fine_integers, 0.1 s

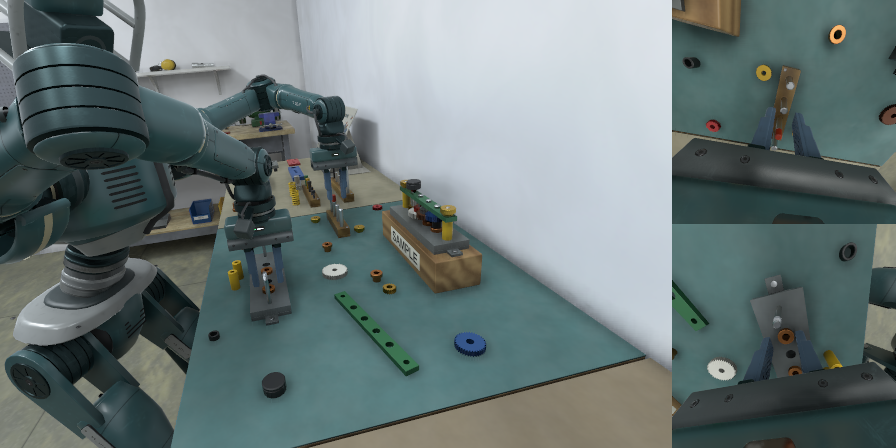R 343 -33 49, 0 0 -100, -93 -38 0, 33. L 420 303 99, 0 0 -100, -93 -38 0, 25. Base. Camera 595 -593 384, -19 91 -37, 98 17 -8
34269,-3263,4935,26063,-17524,-39,3287,41955,30292,9937,26054,-17528,-22,2535,0,0,0

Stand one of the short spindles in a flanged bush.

37097,-3318,7892,26060,-17533,-26,3665,41961,30274,9922,26054,-17527,-23,2535,5,13,3
